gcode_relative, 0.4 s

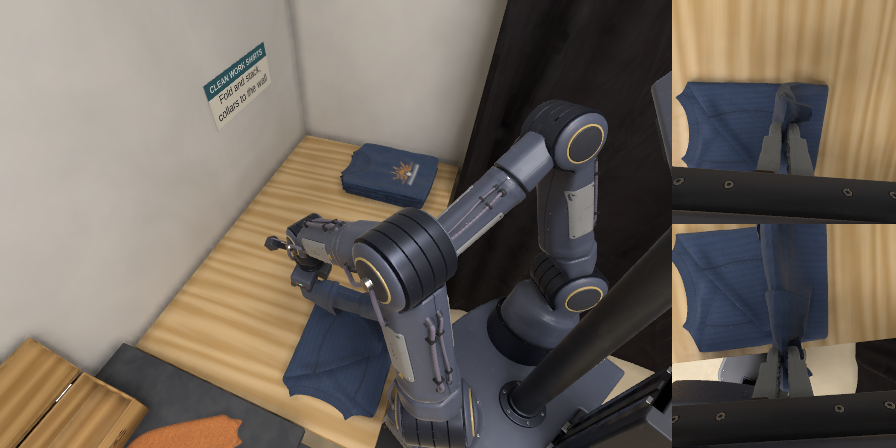R 281 94 242, 24 -2 -97, 49 -86 14, 8. L 448 189 242, 19 -5 -98, 49 -86 14, 5. Base. Camera 5 413 980, 55 -38 -74, -61 -79 -5

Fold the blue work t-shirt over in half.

T1 G91 G1 X23.1 Y13.1 Z-0.4 A0.0 B0.0 C0.0 S4.1
T2 G91 G1 X23.0 Y12.5 Z0.1 A0.0 B0.0 C0.0 S0.0
M100 (base) -21.7 -13.1 0.0
